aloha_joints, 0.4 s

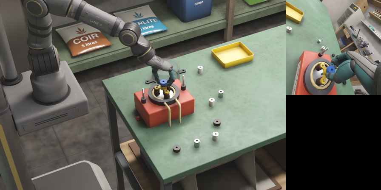R joints 97 5 58 112 -11 29 10, 403 -288 132, 0 0 -100, 74 -68 0, 17, tips 13 24 104, 20 54 105, 5 54 105. Torso joints 498. Base. Camera -145 -1448 1173, 28 70 -65, 91 -41 -5
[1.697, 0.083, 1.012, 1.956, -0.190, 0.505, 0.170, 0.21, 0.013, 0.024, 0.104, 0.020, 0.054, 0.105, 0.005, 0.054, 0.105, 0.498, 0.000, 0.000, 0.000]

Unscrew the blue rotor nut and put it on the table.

[1.953, 0.242, 1.238, 1.897, 0.047, 0.570, -0.466, 0.03, 0.014, 0.044, 0.097, 0.019, 0.046, 0.102, 0.005, 0.043, 0.101, 0.498, 0.000, 0.000, 0.000]
